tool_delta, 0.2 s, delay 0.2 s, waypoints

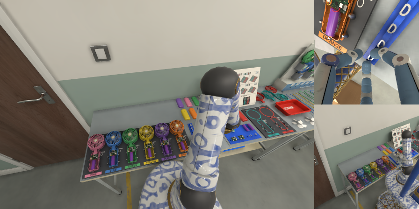R 257 698 322, -38 93 -5, 92 38 13, 17, tips 0 -17 147, 14 8 147, -14 8 147. Base. Camera 730, 0 73 69, 100 0 0

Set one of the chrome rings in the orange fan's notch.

R501501502500500500501t500500500i500500500m500501500 B500500500
